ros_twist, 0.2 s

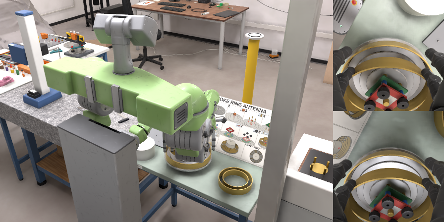R 621 13 125, 0 -1 -100, -78 -62 0, 111, tips 18 -64 146, 18 64 147, -18 65 146, -18 -65 146. L 492 178 124, -1 0 -100, 79 61 0, 112, tips 19 64 147, 18 -64 147, -18 -65 146, -18 65 146. Base. Camera -641 -668 1139, 69 52 -50, 59 -81 -2

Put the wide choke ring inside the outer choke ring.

right_twist: {linear: {x: -0.001, y: 0.002, z: 0.001}, angular: {x: 0.00, y: 0.00, z: 0.00}}
right_gripper: {position: 0.112}
right_thumb: {thumb_x: 0.000, thumb_y: 0.000, thumb_z: 0.000}
right_index: {index_x: 0.000, index_y: 0.000, index_z: 0.000}
right_middle: {middle_x: 0.000, middle_y: 0.000, middle_z: 0.000}
right_ring: {ring_x: 0.000, ring_y: 0.000, ring_z: 0.000}
left_twist: {linear: {x: -0.001, y: 0.002, z: 0.000}, angular: {x: 0.00, y: 0.00, z: 0.00}}
left_gripper: {position: 0.112}
left_thumb: {thumb_x: 0.000, thumb_y: 0.000, thumb_z: 0.000}
left_index: {index_x: 0.000, index_y: 0.000, index_z: 0.000}
left_middle: {middle_x: 0.000, middle_y: 0.000, middle_z: 0.000}
left_ring: {ring_x: 0.000, ring_y: 0.000, ring_z: 0.000}
cmd_vel: {linear: {x: 0.000, y: 0.000}, angular: {z: 0.00}}
